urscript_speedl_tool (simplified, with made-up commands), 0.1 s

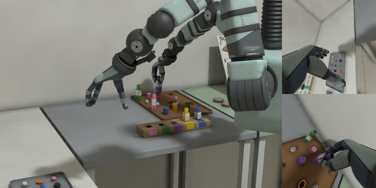R 82 549 2039, 0 100 -1, -61 1 79, 15, tips 12 25 104, 19 53 105, 5 53 105, -9 35 47. L -86 391 1211, 0 100 0, 92 0 -38, 81, tips 13 10 103, 18 -89 104, 3 -89 105, -11 -90 102. Base. Camera 1444, 0 29 96, 100 0 0

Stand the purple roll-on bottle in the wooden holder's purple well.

right: speedl(in_tool([0.093, -0.169, -0.039, 0.02, 0.02, 0.12]), a=5)
right: rq_move(252)
right: set_thumb([0.000, 0.000, 0.000])
right: set_index([0.000, 0.000, 0.000])
right: set_middle([0.000, 0.000, 0.000])
right: set_ring([0.000, 0.000, 0.000])
left: speedl(in_tool([0.000, 0.000, 0.000, 0.00, 0.00, 0.00]), a=5)
left: rq_move(0)
left: set_thumb([0.000, 0.000, 0.000])
left: set_index([0.000, 0.000, 0.000])
left: set_middle([0.000, 0.000, 0.000])
left: set_ring([0.000, 0.000, 0.000])
set_base([0.000, 0.000, 0.00])
